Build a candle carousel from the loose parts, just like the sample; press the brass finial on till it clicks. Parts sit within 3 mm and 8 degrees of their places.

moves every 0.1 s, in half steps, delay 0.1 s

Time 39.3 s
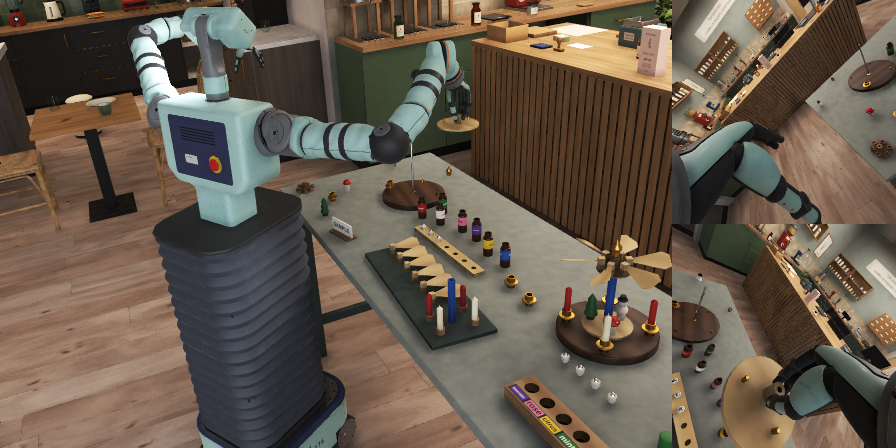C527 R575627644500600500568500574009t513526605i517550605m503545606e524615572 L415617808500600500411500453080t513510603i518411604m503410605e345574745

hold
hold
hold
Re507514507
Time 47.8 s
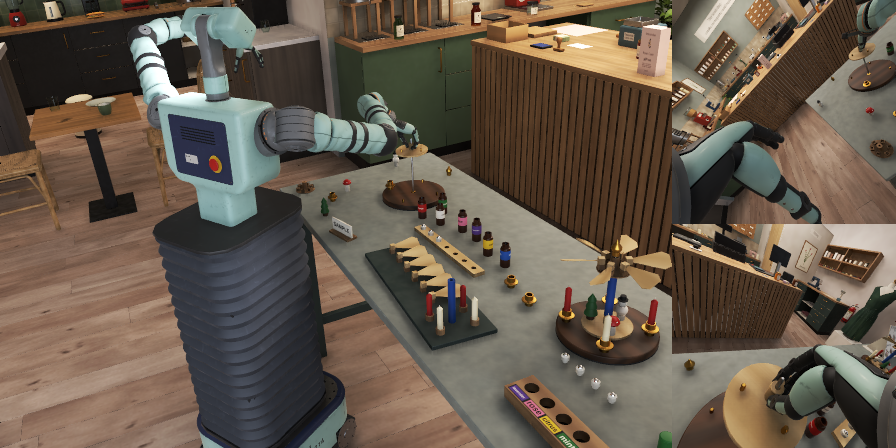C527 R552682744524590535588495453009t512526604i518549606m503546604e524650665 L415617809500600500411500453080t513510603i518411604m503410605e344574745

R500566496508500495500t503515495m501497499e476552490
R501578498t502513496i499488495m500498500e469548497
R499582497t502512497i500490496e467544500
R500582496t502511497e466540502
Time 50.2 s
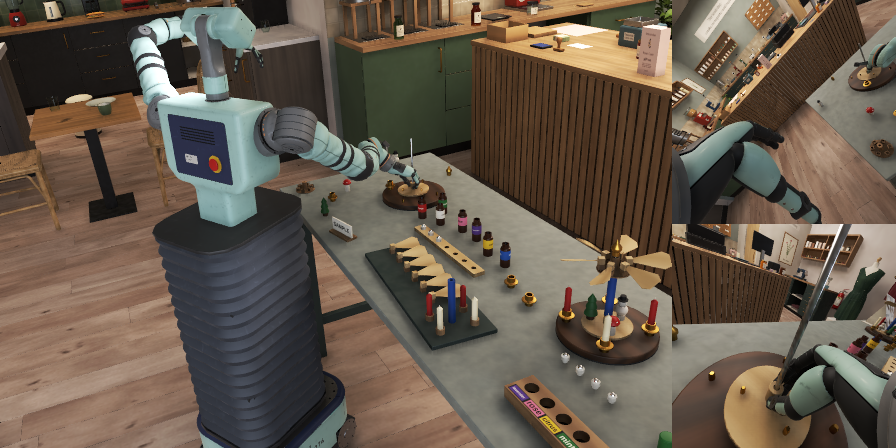C527 R552718744530589535581495442010t512526604i518549605m504546605e506666671 L414617809500600500411500453080t513510603i518411604m503410605e344574745

Rt502508498i500492497m500499499
Rt501503499i499498499m500499500
Rt500499500i499501500m500501500
Rt500499500i499501500
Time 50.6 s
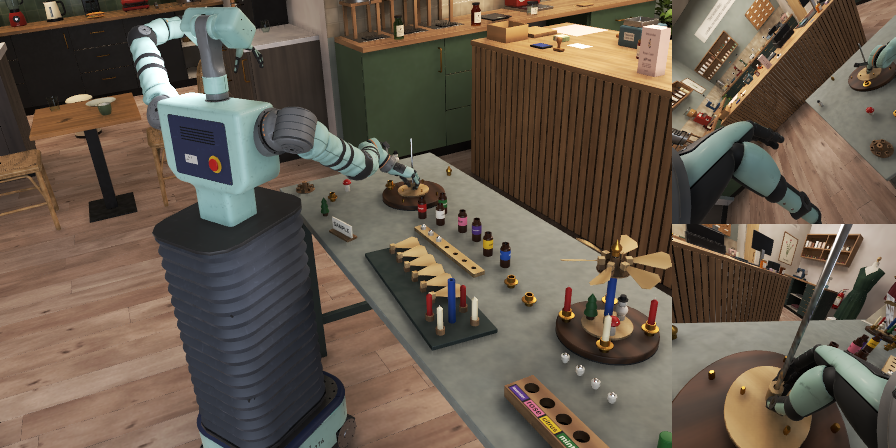C527 R552718744530589535581495442011t512524604i518550605m504547605e506666671 L414617809500600500411500454080t513510603i518411604m503410605e344574745

Rt500498500i499502500m500502500
Rt500498500i499502500m500503500
Rt500495500i500507500m500508500
Rt501493500i500509500m500513500
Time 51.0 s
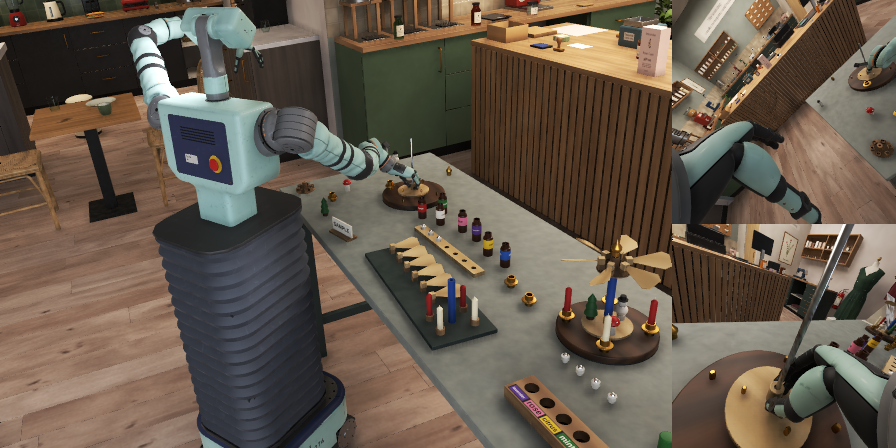C527 R552718744530589535581495442017t512522605i517553605m504550605e505666671 L415617809500600500411500453080t513510603i518411604m503410605e344574745

Rt501495500m500511500
Rt501498500m500506500
hold
R500496496t500501500
hold
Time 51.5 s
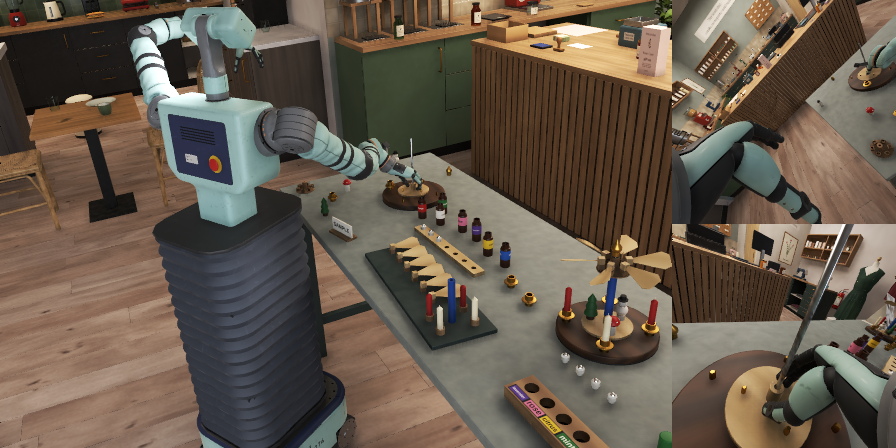C527 R552718744531589535581495442031t513517605i517560605m504560605e506666671 L414617809500600500411500453080t513510603i518411604m503410605e344574745

R499496494
R496492495
R494480491
R490466486e497518482
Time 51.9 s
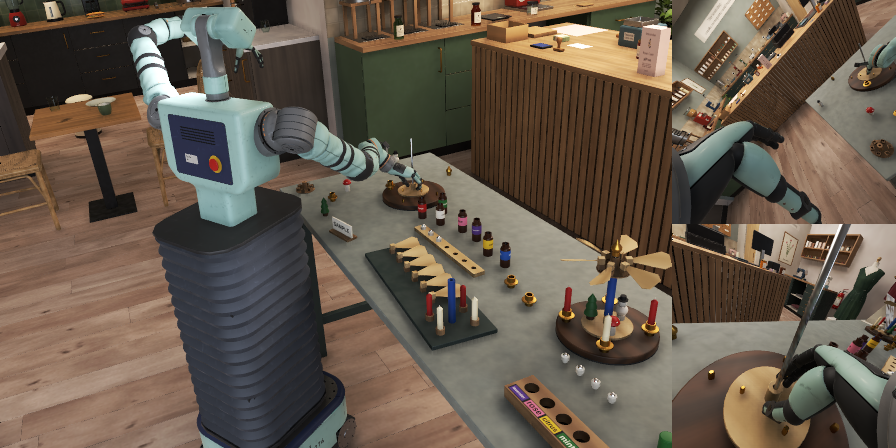C527 R551716743530589535581495442030t513518605i517560605m504560605e506667669 L414617809500600500411500454080t513510603i518411604m503410605e344574745

R486456482
R482450477500498500500t500498500i500502500m500502500
R478456472496488502500
R471464468492478505500e491536459
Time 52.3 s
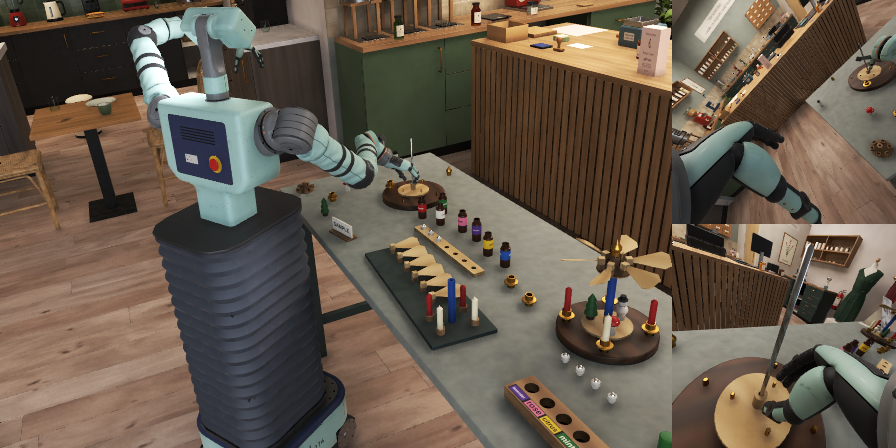C527 R548708740529589535582495443031t513517605i517561605m504561605e506673662 L414617809500600500411500454080t513510603i518411604m503410605e344574745

R459468467492472505500e474544458
R452470468492468505500e475538461
R445474470490466505500e483528463
R440476474490466505500e488522471
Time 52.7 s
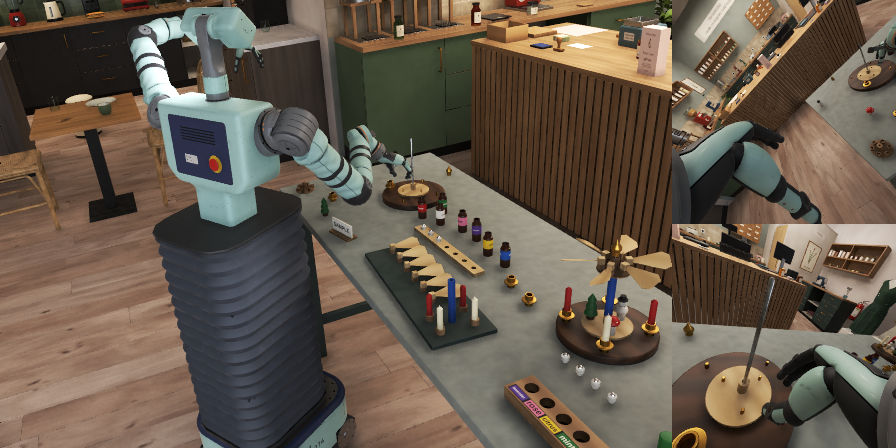C527 R538701733518592535593496463034t513516605i517562605m504562605e501681653 L414617809500600500411500454080t513510603i518411604m503410605e344574745

R437480480490466505500e489518476
R438484482488466504500e488514481
R436486486489466503500e486512484
R433488486489468503500e486512489
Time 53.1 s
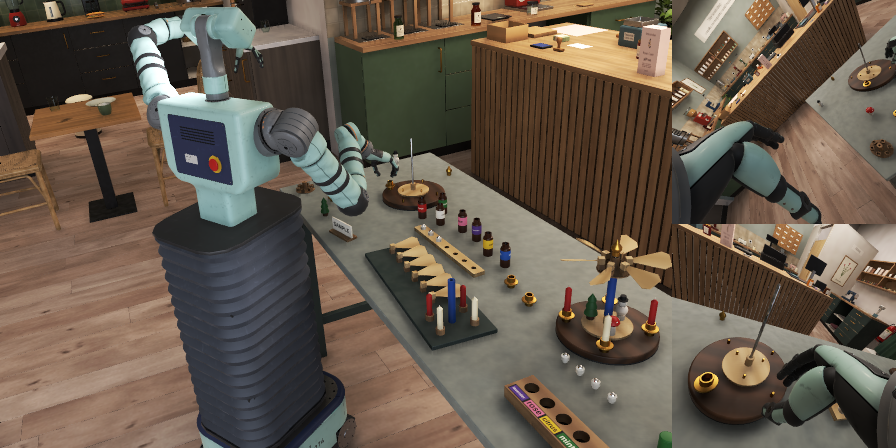C527 R524698728507595530599496489034t513516605i517562605m504562605e498685647 L414617809500600500411500454080t513510603i518411604m503410605e344574745

R433490486489468503500e492508490
R434492489487466501500e495504492
R434494492487466501500e493504496
R433496494488466500500e489506498
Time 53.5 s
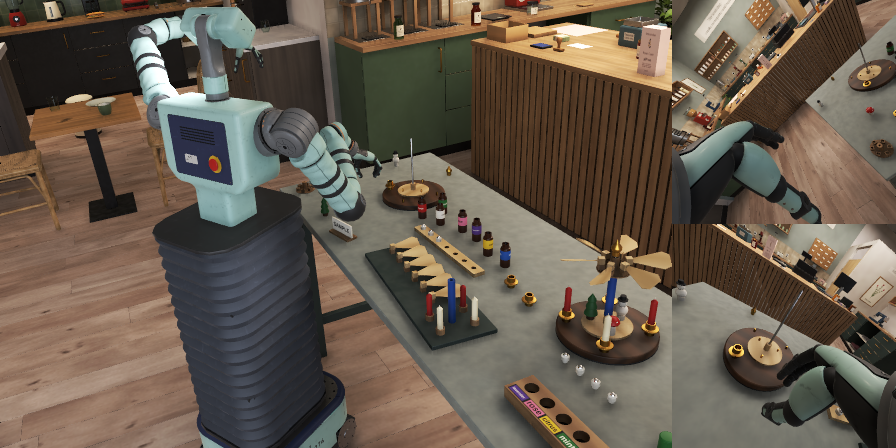C527 R509696726500597522599497514034t513516605i517562605m504562605e497687645 L414617809500600500411500453080t513510603i518411604m503410605e344574745

R432498493488466500500e488506500
R433502494488466500500
R433504494489468498500
R432506495489468498500
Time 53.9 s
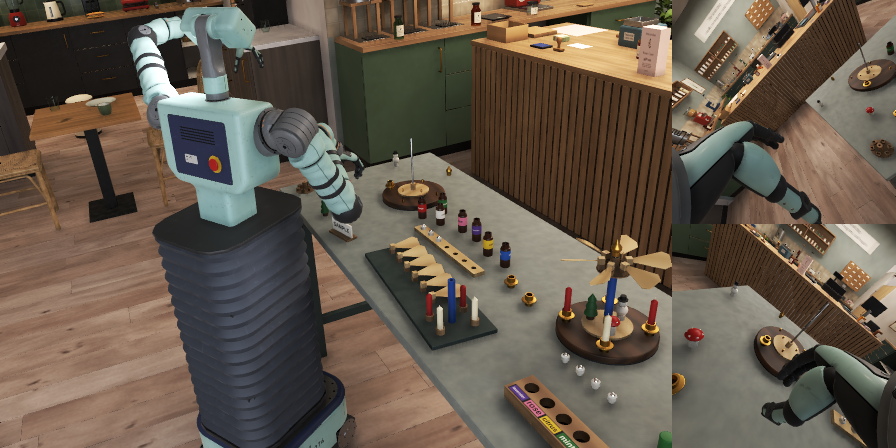C527 R492697724497599512591498542034t513516605i517562605m504562605e494688645 L414617809500600500411500453080t513510603i518411604m503410605e344574745

R434512496489466498500
R437516496490466496500e508496505
R443522497492468495500e516492505
R452530498492472497500
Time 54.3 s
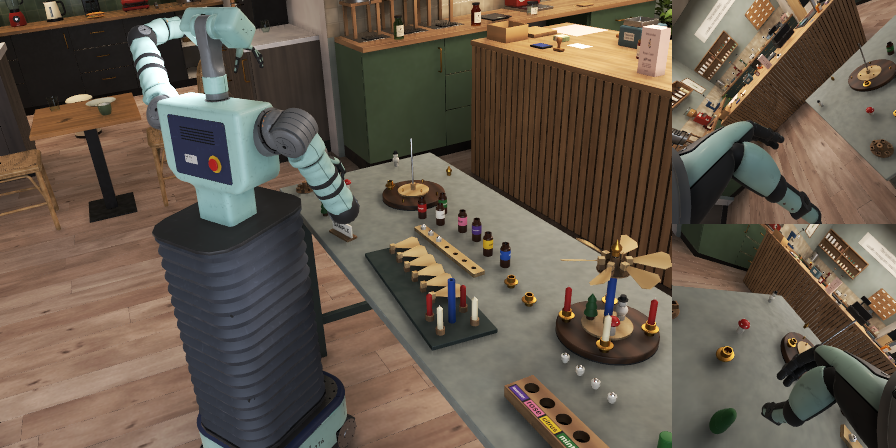C527 R479700723498600505579499562034t513516605i517562605m504562605e494688646 L414617809500600500411500453080t513510603i518411604m503410605e344574745

R471528498494478499500
R487524499497484498500
R497512498498492499500e507500497
hold
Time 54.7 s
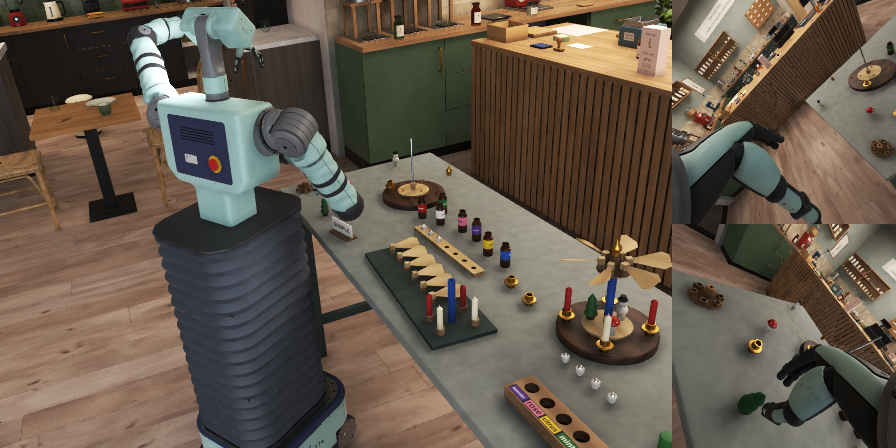C527 R474707723500600500569499573034t513516605i517562605m504562605e497686646 L414617809500600500411500454080t513510603i518411604m503410605e344574745

hold
hold
R499498497
hold
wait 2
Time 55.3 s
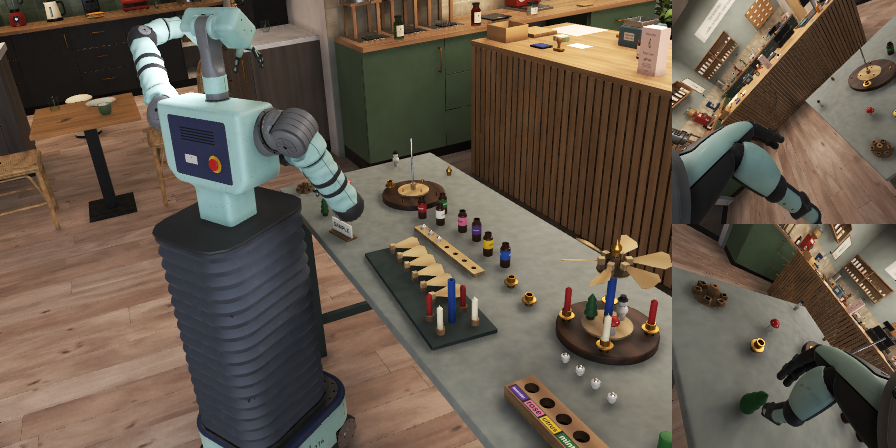C527 R474707723500600500569500573034t513516605i517562605m504562605e496687646 L414617809500600500411500453080t513510603i518411604m503410605e344574745

hold
hold
hold
R500498496
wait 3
R504510498t500502500i500499500m500499500
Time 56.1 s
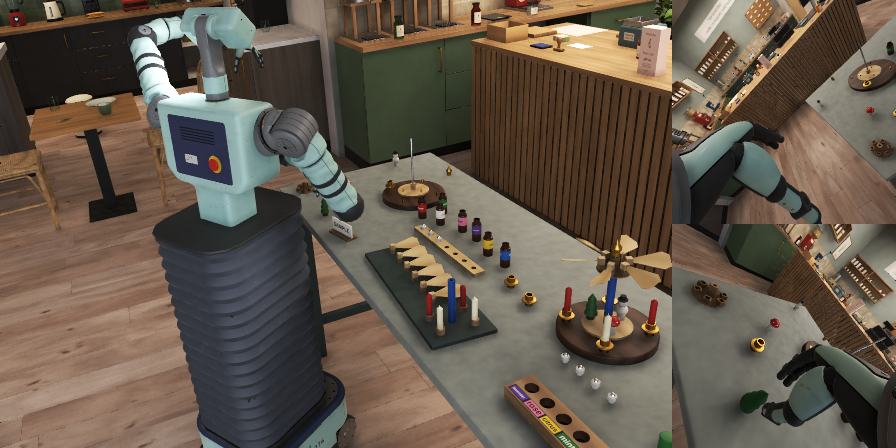C527 R474707723500600500569500573034t513516605i517562605m504562605e496687646 L414617809500600500411500453080t513510603i518411604m503410605e344574745

R504524498t500506499i500496499m500498499
R504534498t500503500i500497500m500498500
R502538497t500503500m500499500
R500534496t500505499i500497500m500498500
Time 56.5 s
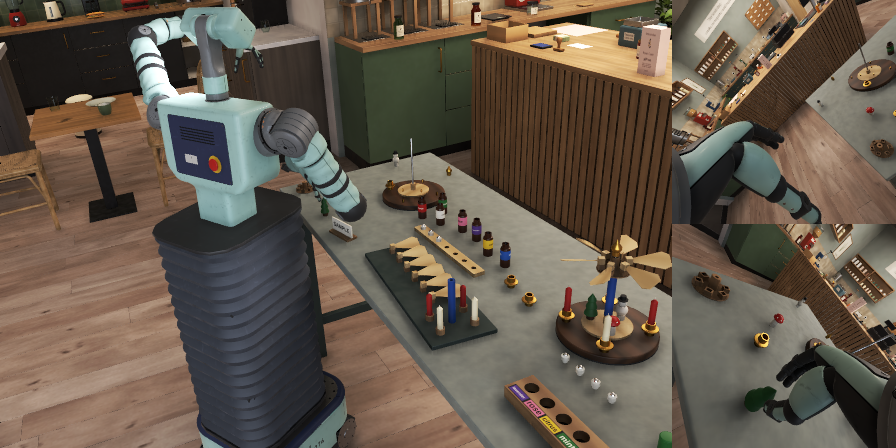C527 R474714723500600500569500573028t513520604i517560605m504561605e499686644 L414617809500600500411500453080t513510603i518411604m503410605e344574745

R500524496t501500500i500499500m499500500
R501512498t500504499i500497499m500498499e509494501
Rt500498501i500501500m500499500
hold
